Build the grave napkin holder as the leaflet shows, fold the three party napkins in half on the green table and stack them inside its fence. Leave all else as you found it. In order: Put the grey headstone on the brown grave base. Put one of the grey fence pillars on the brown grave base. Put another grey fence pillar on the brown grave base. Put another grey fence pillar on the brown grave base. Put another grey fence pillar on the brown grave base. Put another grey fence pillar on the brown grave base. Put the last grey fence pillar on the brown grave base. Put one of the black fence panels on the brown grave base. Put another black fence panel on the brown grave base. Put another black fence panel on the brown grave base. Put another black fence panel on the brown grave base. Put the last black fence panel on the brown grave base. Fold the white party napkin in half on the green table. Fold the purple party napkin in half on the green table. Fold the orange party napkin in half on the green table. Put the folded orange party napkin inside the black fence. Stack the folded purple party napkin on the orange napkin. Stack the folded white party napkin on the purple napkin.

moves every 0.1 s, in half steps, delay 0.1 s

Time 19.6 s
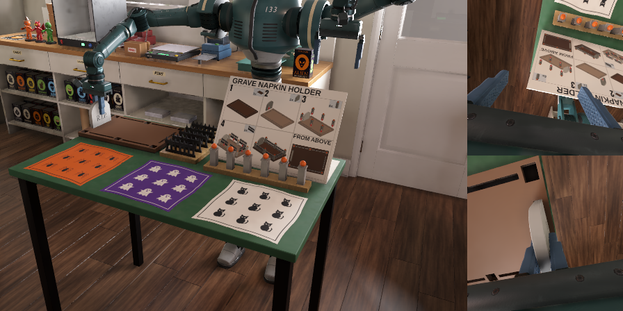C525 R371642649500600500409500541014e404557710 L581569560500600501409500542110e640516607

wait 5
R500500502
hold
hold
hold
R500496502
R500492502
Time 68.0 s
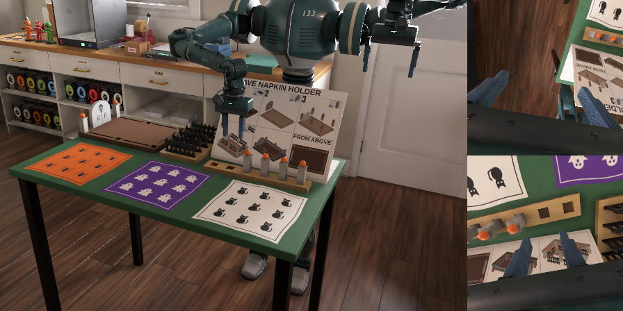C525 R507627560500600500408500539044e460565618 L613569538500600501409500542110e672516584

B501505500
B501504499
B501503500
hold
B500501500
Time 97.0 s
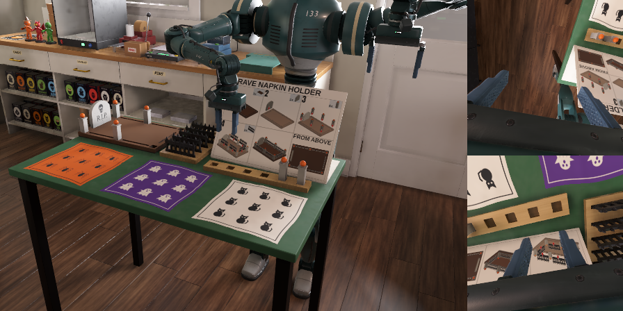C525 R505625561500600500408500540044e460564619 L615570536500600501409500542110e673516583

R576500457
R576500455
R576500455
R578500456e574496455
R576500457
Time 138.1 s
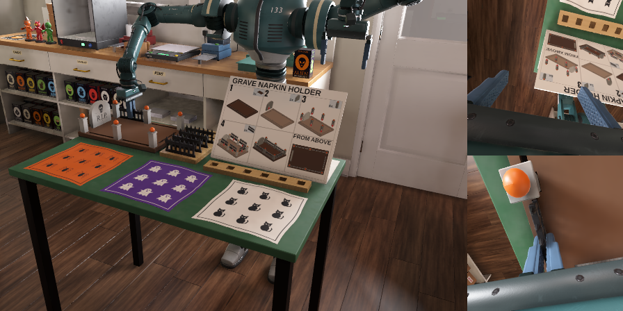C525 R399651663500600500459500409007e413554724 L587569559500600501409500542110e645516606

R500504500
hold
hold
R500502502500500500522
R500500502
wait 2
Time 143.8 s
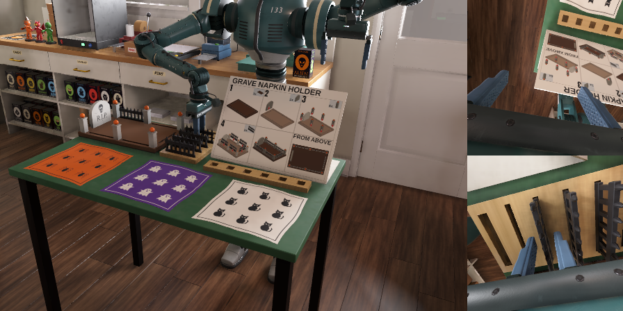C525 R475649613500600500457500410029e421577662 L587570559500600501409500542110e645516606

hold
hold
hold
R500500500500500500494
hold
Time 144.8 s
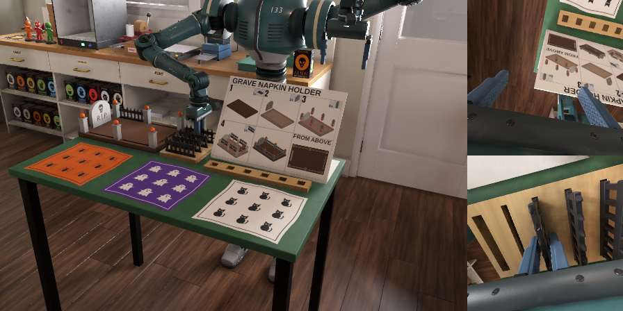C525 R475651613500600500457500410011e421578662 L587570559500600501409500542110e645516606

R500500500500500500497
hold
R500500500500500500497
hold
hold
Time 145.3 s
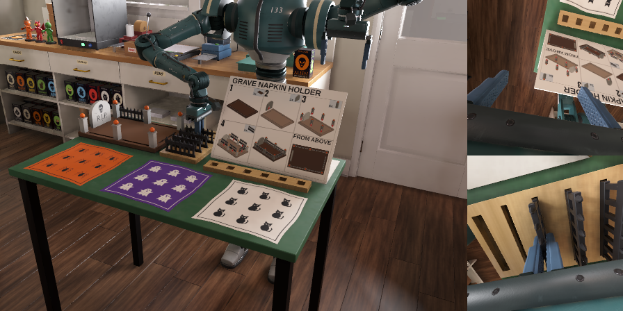C525 R475651613500600500457500410006e421578662 L587570559500600501409500542110e645516606

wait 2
R500492500
R500482500
R500466498
R500450498
R500432500
R498418500e488458496
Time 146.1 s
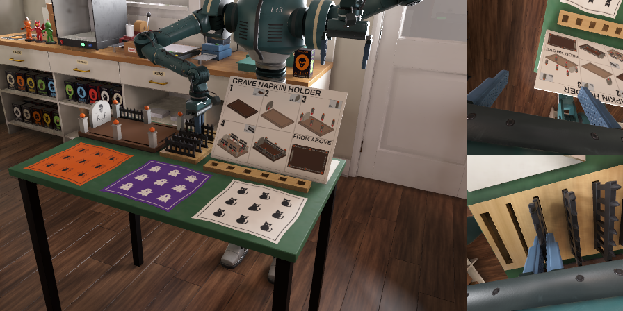C525 R475642613500600500457500410006e419573662 L587570559500600501409500542110e645516606

R491414505
R482420513
R461448532
R442476550502498498500
R434494558
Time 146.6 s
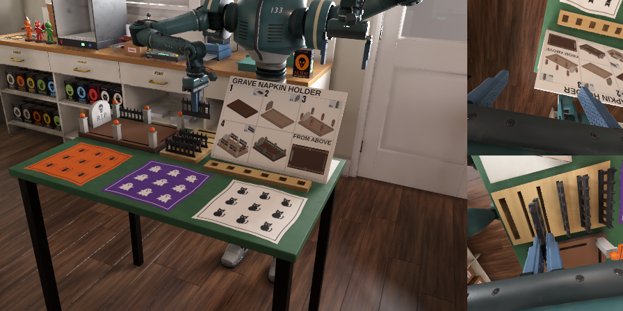C525 R468624618500600500457500409006e412564672 L587570559500600501409500542110e645516606

R432498558
R432500558
R432500556
R432500556500498502500
R432502558
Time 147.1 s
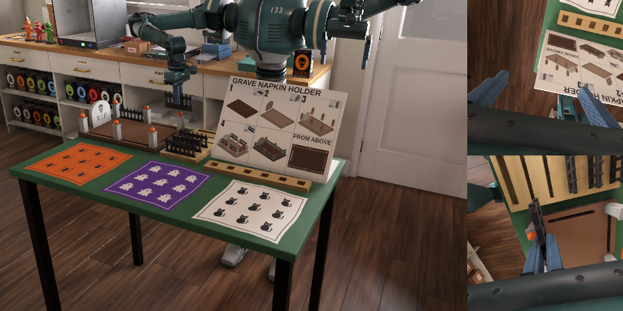C525 R450623633501600500458500409006e408559698 L587569559500600501409500542110e645516606

R434514556
R442528550
R463554531
R484576514
R497574506
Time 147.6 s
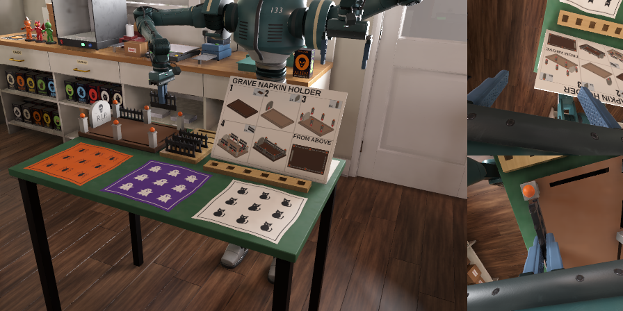C525 R436632645500600500459500409006e410558712 L587569559500600501409500542110e645516606

R500558502
R500538500
R500522500500500500500e498500489
R500510500
hold
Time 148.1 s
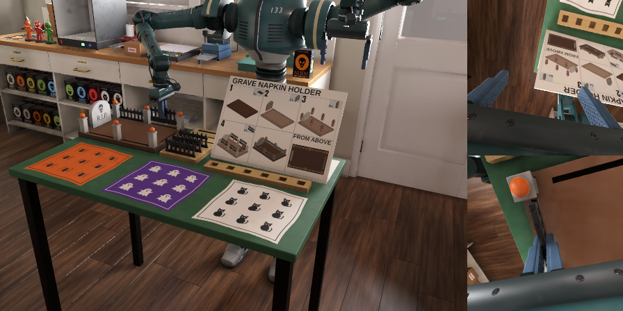C525 R435644645500600500459500409006e409560709 L586570559500600501409500542110e645516606

hold
R501504504
R501508508
R500510510
R499510508
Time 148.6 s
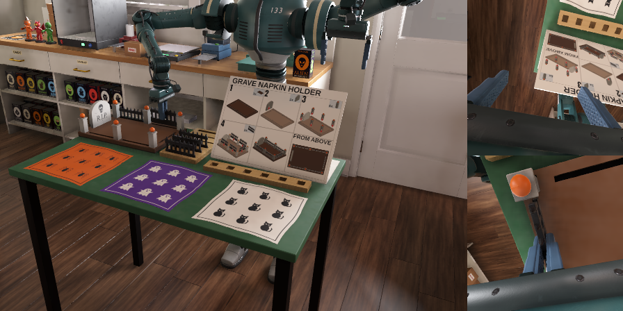C525 R435646647500600500459500409006e409560710 L587569559500600501409500542110e645516606

R499510504
R500508500
R502508498
R500508500
R500510500
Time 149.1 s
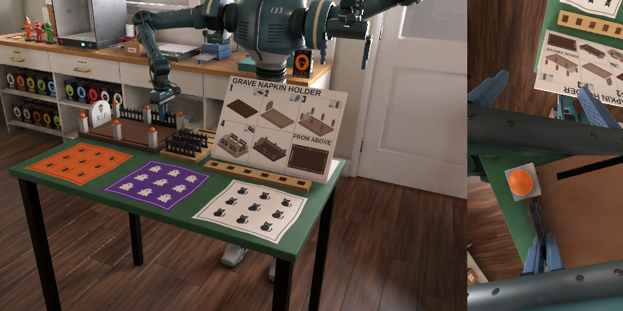C525 R435648647500600500459500409006e409561710 L587569559500600501409500542110e645516606

R500510500
R500510500
R500510500
R500510500
R500508500
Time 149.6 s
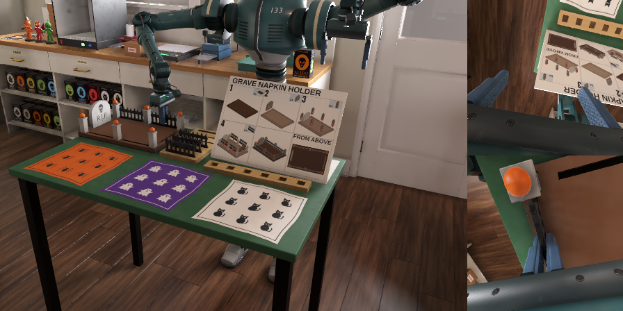C525 R435651647500600500459500409006e409562709 L587570559500600501409500542110e645516606

hold
hold
R500500500500500500522
R500498500
hold
hold
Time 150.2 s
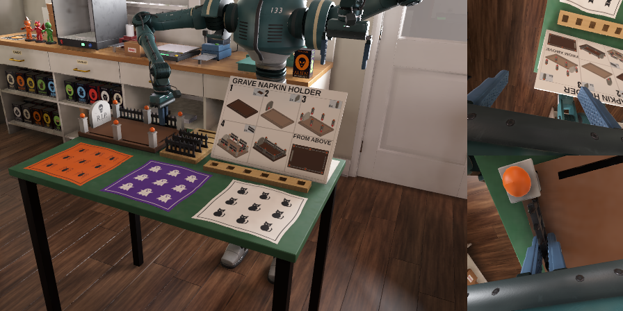C525 R435651647500600500459500409020e409562709 L586570559500600501409500542110e645516606

hold
hold
hold
hold
hold
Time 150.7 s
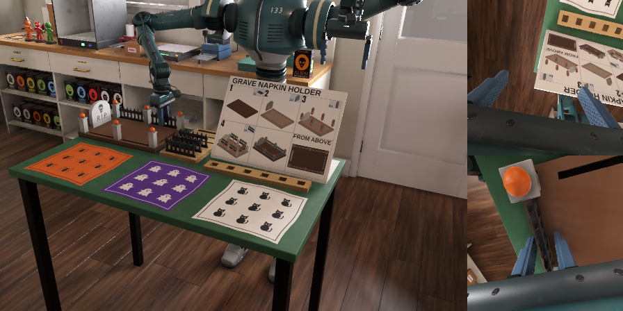C525 R435651647500600500459500409028e409562709 L587569559500600501409500542110e645516606

hold
R500492500
R500482500
R500466500
R500450500
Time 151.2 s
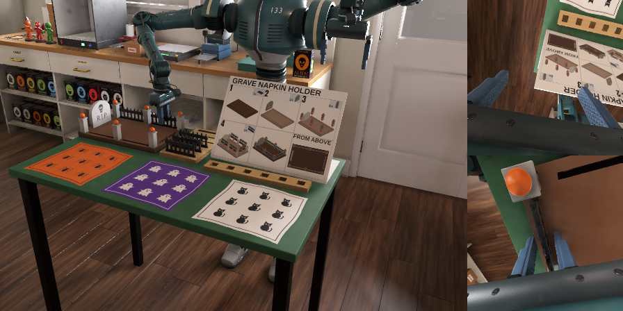C525 R435648647500600500459500409028e410560710 L587570559500600501409500542110e645516606

R501430496
R504420488
R514436464
R522460437
R529482418
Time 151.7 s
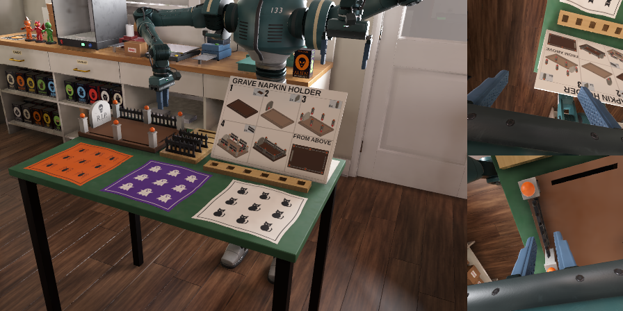C525 R437632644500600500459500409028e409557711 L587569559500600501409500542110e645516606

R530496414
R532500412
R532502412e507512406
R530502414e515510407
R530500414e520512412
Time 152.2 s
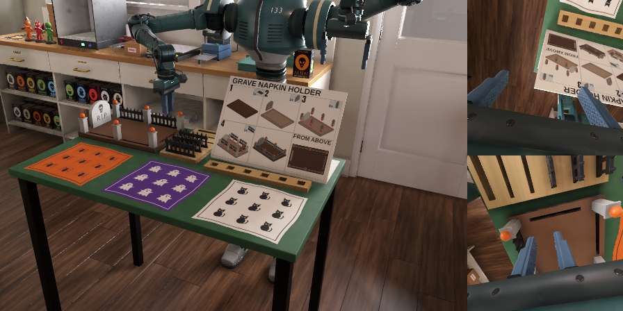C525 R446629619500600501459500409028e410563681 L586569559500600501409500542110e645516606

R532500412498502500500e526512413
R532500414e529508418
R532500414e535506418
R530502414
R530506414
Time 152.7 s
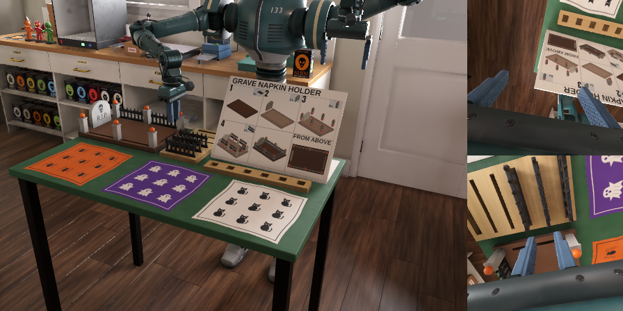C525 R455629595500600500458501409028e419565658 L587569559500600501409500542110e645516606

R529512421
R520528449
R508542477
R501540496
R498524500
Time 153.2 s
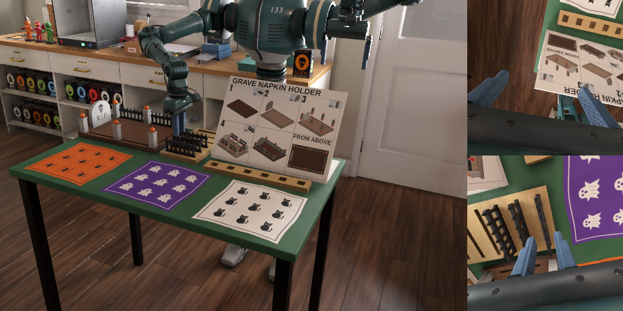C525 R460635581500600500458501409028e427569648 L587570559500600501409500542110e645516606

R500512500
hold
hold
hold
hold
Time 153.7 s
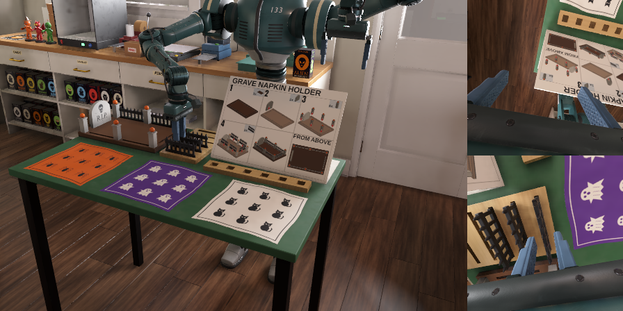C525 R460638581500600500458500409028e428570648 L587570559500600501409500542110e645516606

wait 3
R498506502
R498514502
R498526502
R498538500500502502500
R500544500
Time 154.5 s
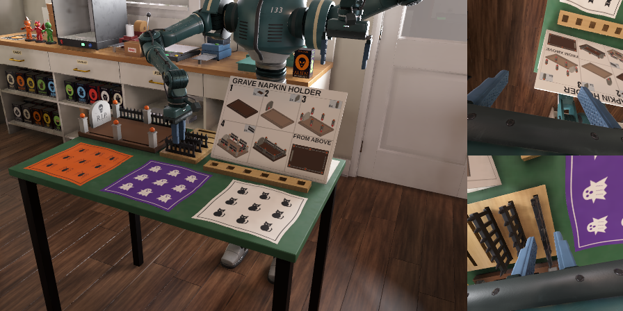C525 R459644581500600500458500409028e428573648 L587569559500600501409500542110e645516606

R502542500
R500530500
R500518500
R500508500
hold
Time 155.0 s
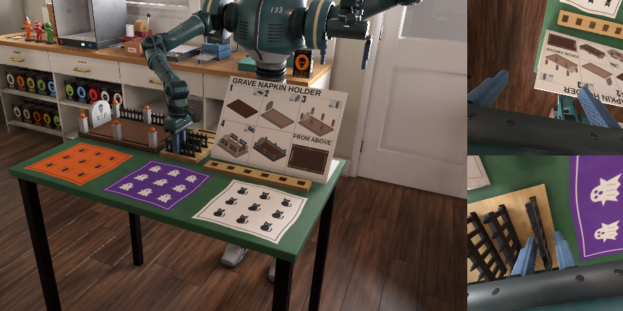C525 R460651581500600500457500410028e430576648 L587569559500600501409500542110e645516606

hold
hold
R500500500500500500494
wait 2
R500500500500500500494
hold
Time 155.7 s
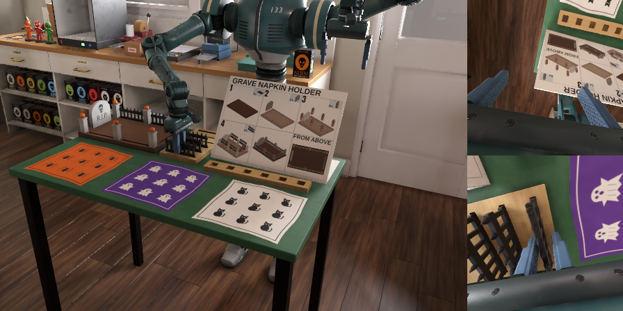C525 R460651581500600500457500410018e430576648 L587570559500600501409500542110e645516606

R500500500500500500494
hold
R500500500500500500497
Re499492496
R498500498500500500497
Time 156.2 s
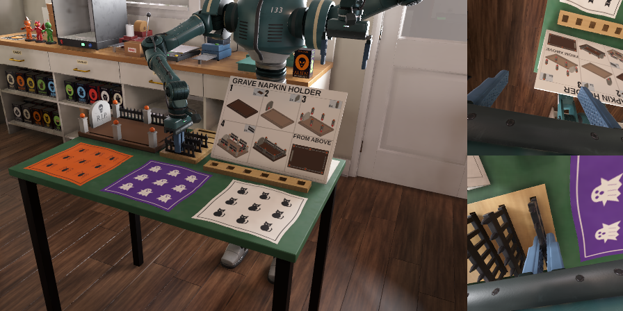C525 R460651581500600500457500410007e430576648 L587570559500600501409500542110e645516606

hold
hold
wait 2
R498492498
R498482498
R498466498
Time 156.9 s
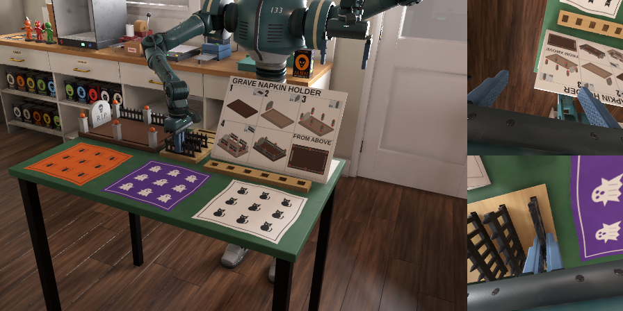C525 R460650581500600500458500409007e430575647 L587569559500600501409500542110e645516606

R500450498
R500430498
R498418500
R489412504
R480422511500500498500
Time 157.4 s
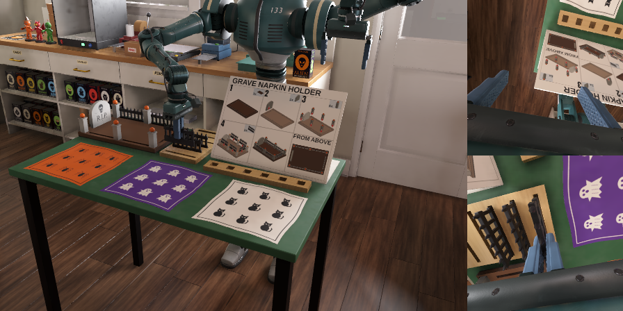C525 R459633581499600500457499409007e426567649 L587570559500600501409500542110e645516606

R454448519
R433476530e467480543
R419492536e466486551
R419498538e467488556
R419502538
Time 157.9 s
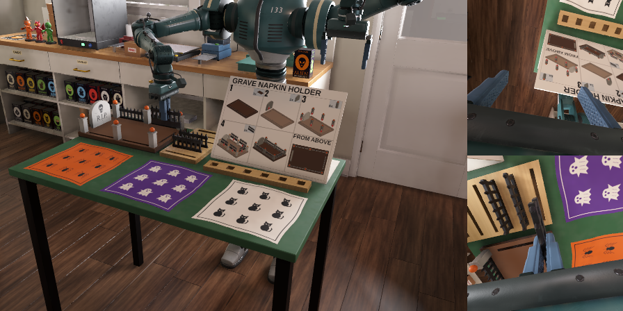C525 R444623588500600500458500409007e417562661 L586570559500600501409500542110e645516606

R419500536
R419502538
R419502538
R417500538
R419498536500498502500
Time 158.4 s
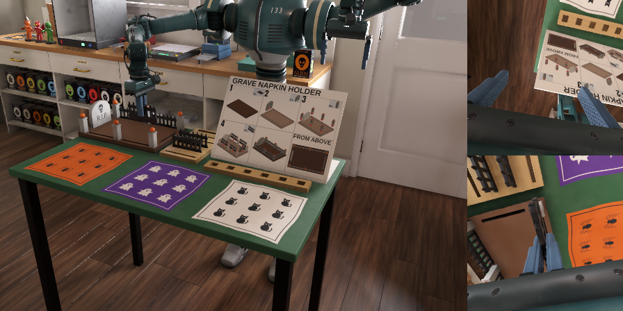C525 R424623597500600500458500409007e412561671 L587569559500600501409500542110e645516606

R419500536
R419500538e491490531
R417500538
R419500536500500500500
R419500536
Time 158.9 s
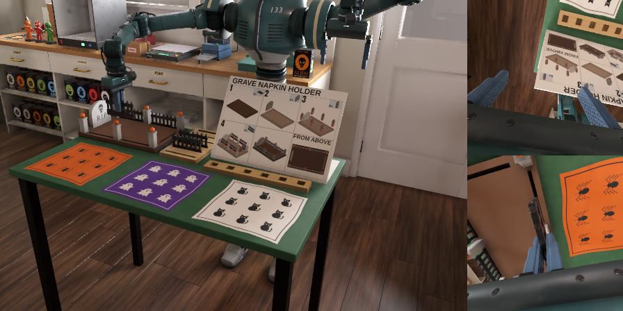C525 R399623608500600499458499409007e409559683 L587569559500600501409500542110e645516606

R419502536
R423514537
R434530532
R456554521
R483574507
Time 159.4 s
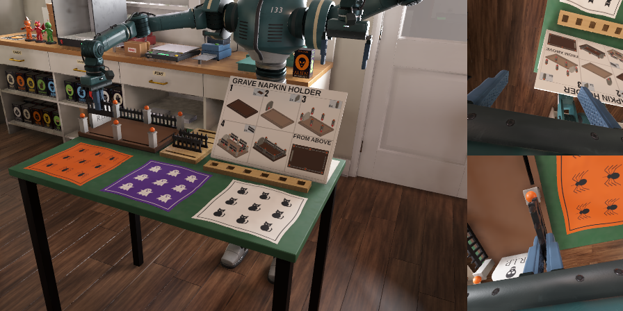C525 R379628617500600499458500409007e409562685 L587570559500600501409500542110e645516606

R496574501e506522485
R500558500
R500536498500498502500
R500522500
R500510500
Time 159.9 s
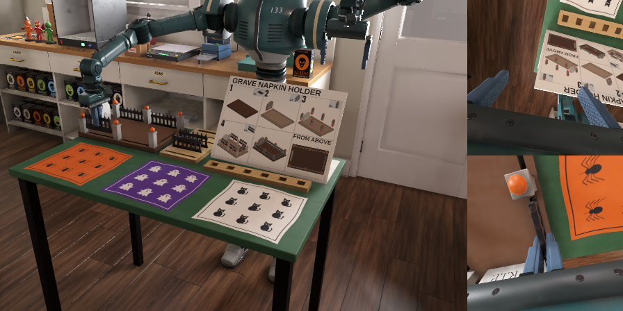C525 R378643617500600500459500409007e411566682 L586569559500600501409500542110e645516606

hold
hold
hold
R501504506
R504508511
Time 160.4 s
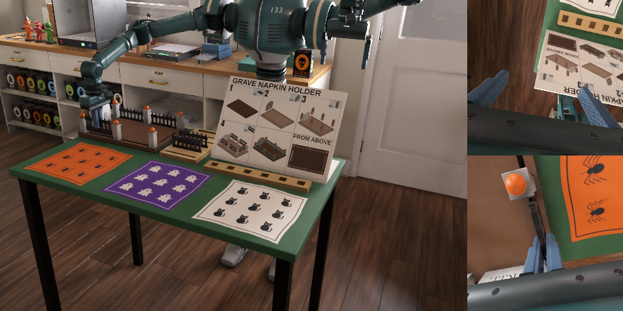C525 R379644617500600500459499409007e411567682 L587570559500600501409500542110e645516606

R504510511
R503510507
R502508502
R500508500
R500508500
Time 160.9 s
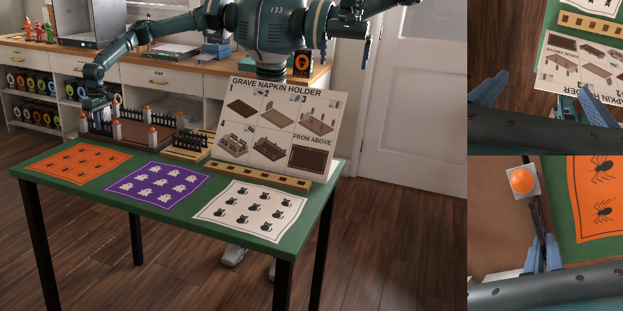C525 R379647619500600500459500409007e411568683 L587570559500600501409500542110e645516606

R500508500
R500508500
R500510500
R500512500
R500510500
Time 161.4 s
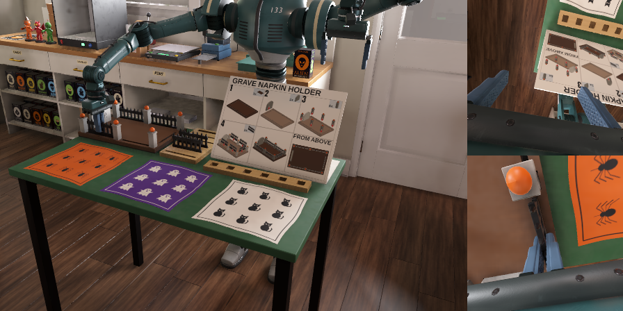C525 R379650619500600500459499409007e411569682 L587570559500600501409500542110e645516606

R500508500
R500508500
hold
hold
hold
R502500500500500498522
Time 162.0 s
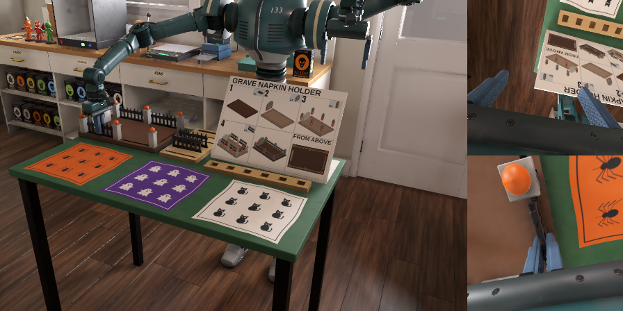C525 R379651619500600500459499409007e411569682 L587570559500600501409500542110e645516606

R502498500
R500498500500500500500
hold
hold
hold
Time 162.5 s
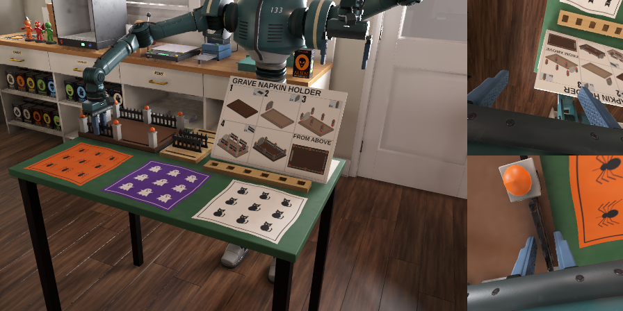C525 R379650619500600500459500409029e411569682 L587570559500600501409500542110e645516606

hold
hold
hold
hold
R500492500
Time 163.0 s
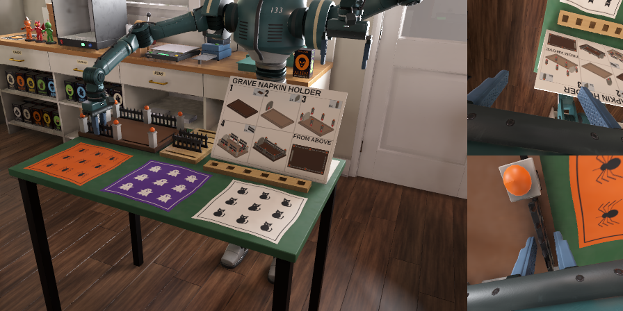C525 R379650619500600500459500409029e411569682 L587569559500600501409500542110e645516606

R500482500
R500466500
R500450500
R502430498
R511422496
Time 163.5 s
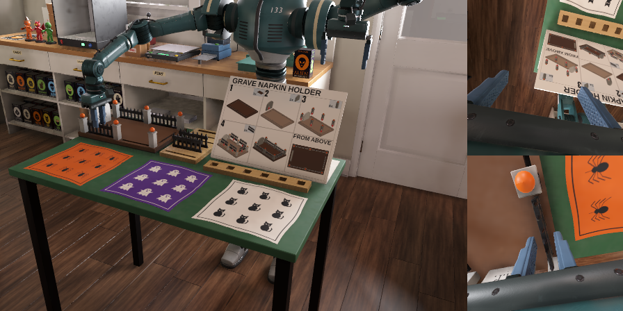C525 R380639619500600500459500409029e410565685 L586569559500600501409500542110e645516606

R536436488e492468511
R564460478e495478503
R581482472
R586494471
R588500471500502498500
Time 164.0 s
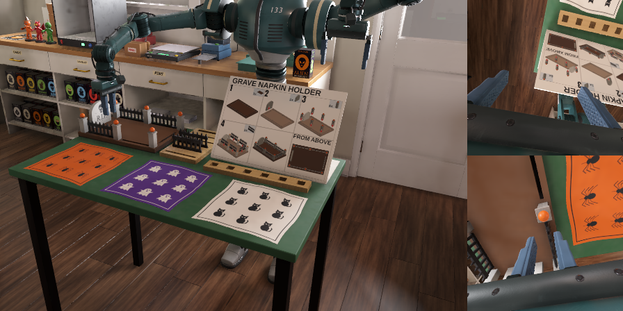C525 R396629614499600500459500409029e409561687 L587569559500600501409500542110e645516606

R588502471
R588502471
R588500471
R588500471e508504465
R588500471e509500459
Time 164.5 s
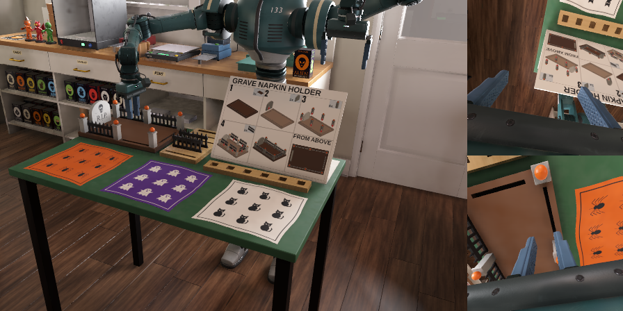C525 R420629606500600500458500409029e410562680 L587569559500600501409500542110e645516606

R588500469
R588500471
R588500471
R588500471500502500500
R588500471
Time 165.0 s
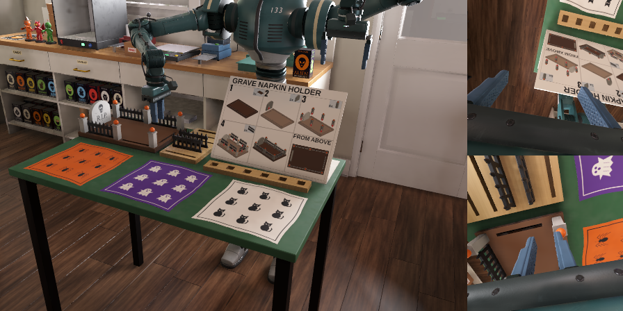C525 R444629599500600500458500409029e414565667 L586569559500600501409500542110e645516606

R588502471
R588506471e531508442
R581512474e533506444
R551528484e526516466
R521542493
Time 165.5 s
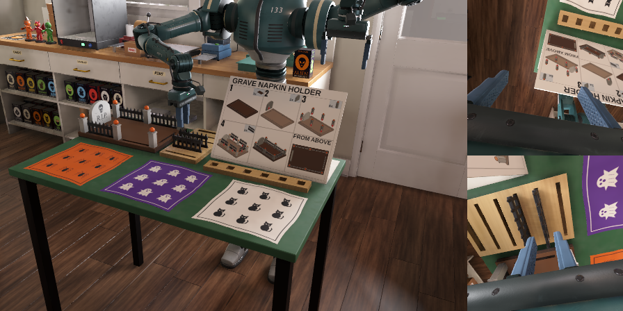C525 R465632592500600500458500409029e422568654 L587570559500600501409500542110e645516606

R504538499
R500526500
hold
hold
R500500500
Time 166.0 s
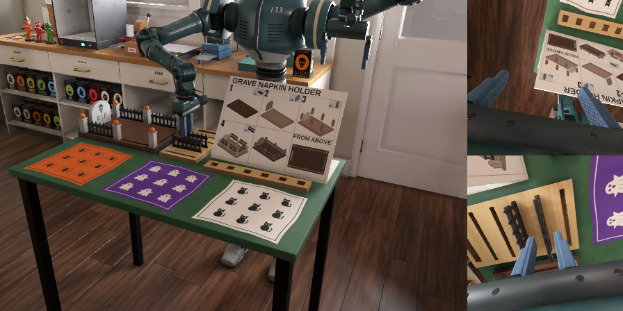C525 R465638592500600500458500409029e424571653 L587570559500600501409500542110e645516606

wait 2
R500506500
R500514500
R500528502
R502538502
R502542500
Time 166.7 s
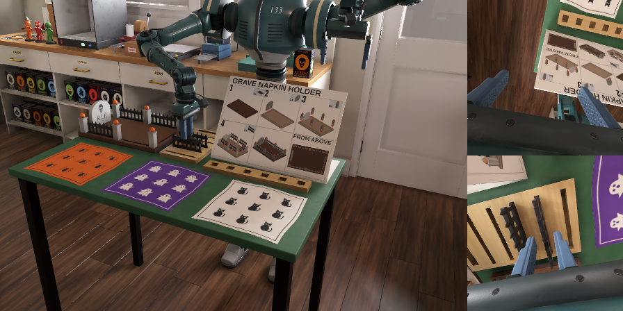C525 R465644592500600500458500409029e424573654 L587570559500600501409500542110e645516606

R500542500
R498532500
R500520502
R500508500
hold
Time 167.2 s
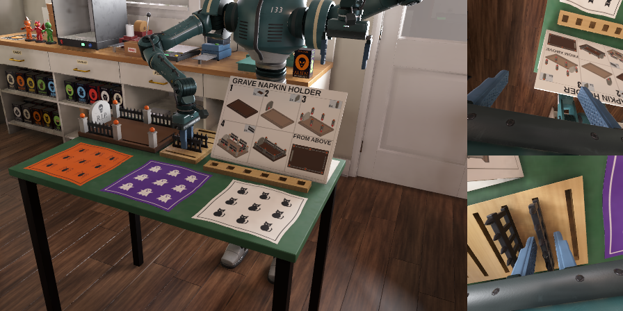C525 R465651592500600500457500409029e426577653 L587569559500600501409500542110e645516606

hold
hold
R500498500500500500494
hold
R500500500500500500494
hold
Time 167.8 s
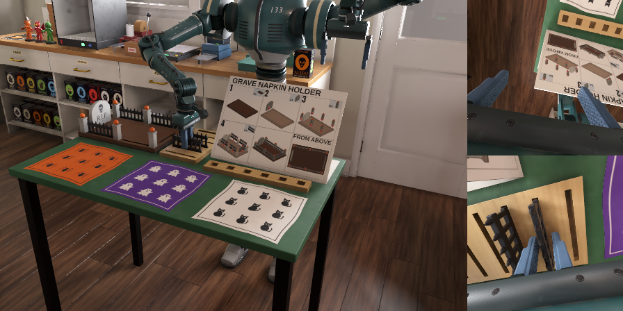C525 R465651592500600500458500409017e426577653 L587570559500600501409500542110e645516606

R500500500500500500494
R500500500
R500500500500500500497
hold
R500500500500500500497
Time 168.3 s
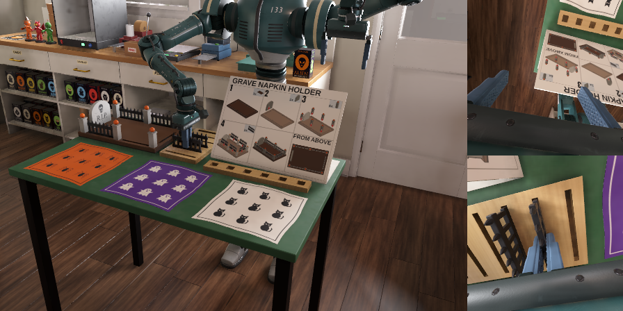C525 R465651592500600500458500409007e426577653 L587570559500600501409500542110e645516606

hold
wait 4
R500492500
R500482500
R500466500
R500452500
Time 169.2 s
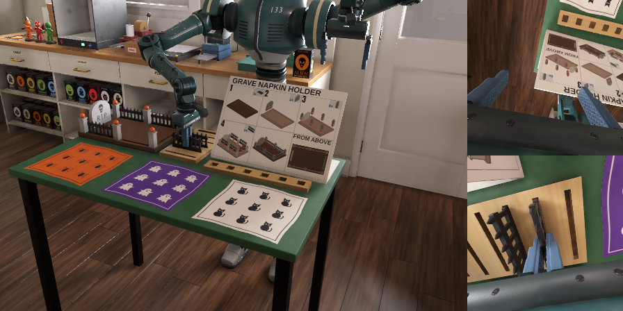C525 R465648592500600500458500409006e425575654 L587570559500600501409500542110e645516606

R500432500e488464496
R498418500
R490414500
R477422503
R452448509
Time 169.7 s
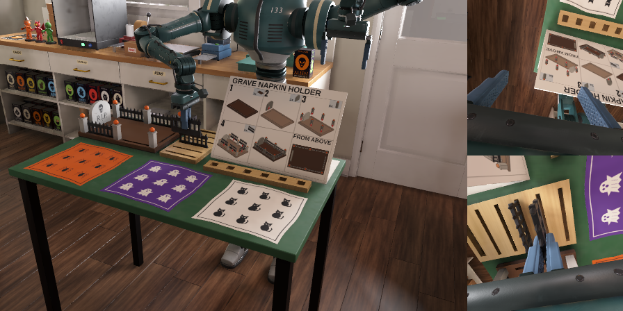C525 R464628592500600500458500409006e421565655 L587570559500600501409500542110e645516606

R427474515
R416492519502498500500
R414498517
R412500517e479488543
R412502519e481488542
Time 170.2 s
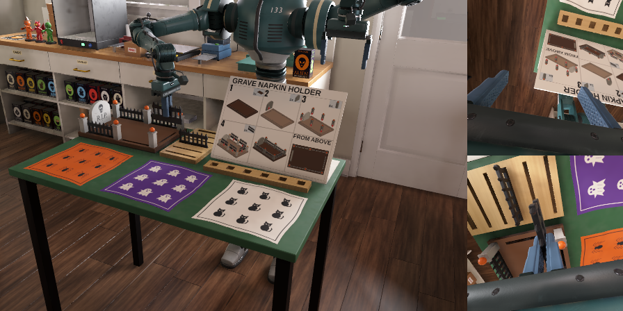C525 R444623596500600500458500409006e414562666 L587569559500600501409500542110e645516606

R412500519e483488542
R412502517
R417512515500498502500
R429530515
R454556511
